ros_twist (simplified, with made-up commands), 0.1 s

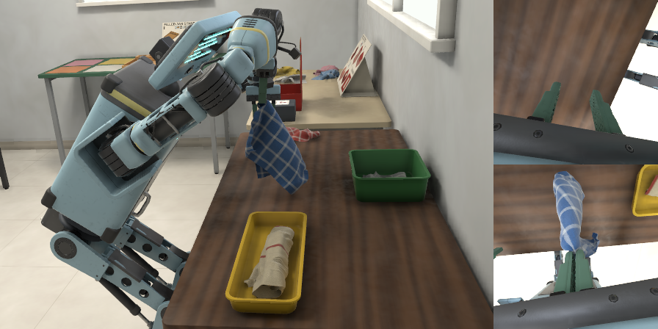R 442 -64 296, -11 0 -99, 13 -99 -1, 3. L 423 161 160, 1 -16 -99, -100 -9 1, 45. Base. Camera 583 -1496 645, -13 93 -35, 99 11 -6

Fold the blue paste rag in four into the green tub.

right_twist: {linear: {x: -0.129, y: 0.017, z: 0.028}, angular: {x: 0.02, y: 0.19, z: -0.40}}
right_gripper: {position: 0.003}
left_twist: {linear: {x: -0.016, y: -0.006, z: 0.006}, angular: {x: -0.13, y: -0.06, z: -0.30}}
left_gripper: {position: 0.045}
cmd_vel: {linear: {x: 0.000, y: 0.000}, angular: {z: 0.00}}
